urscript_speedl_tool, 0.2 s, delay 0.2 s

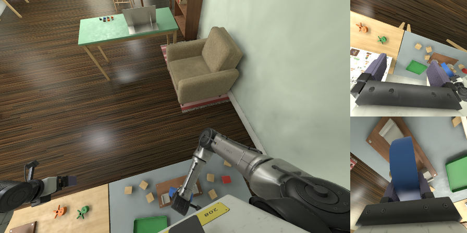R 35 834 -149, 5 100 -1, -23 0 -97, 40. L -485 572 -69, 0 100 0, 92 0 39, 94. Base. Camera 1009, 0 91 41, 100 0 0

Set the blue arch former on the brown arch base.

speedl(in_tool([-0.008, 0.023, 0.017, 0.04, 0.00, -0.91]), a=5) # right
rq_move(255) # right
speedl(in_tool([0.000, 0.000, 0.000, 0.00, 0.00, 0.00]), a=5) # left
rq_move(0) # left
set_base([0.000, 0.000, 0.00])
